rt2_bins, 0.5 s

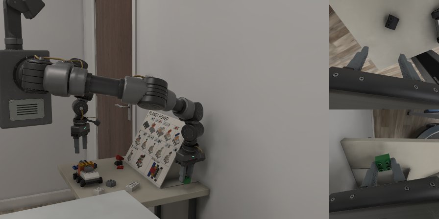R 617 -358 54, -2 16 -99, -99 -13 0, 31. L 369 160 91, 0 0 -100, -74 -67 0, 71. Base. Camera -253 -1456 571, 56 81 -16, 82 -57 1

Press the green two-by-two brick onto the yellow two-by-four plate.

0 55 156 158 134 128 179 210 128 128 128 128 128 128 91 128 128 128
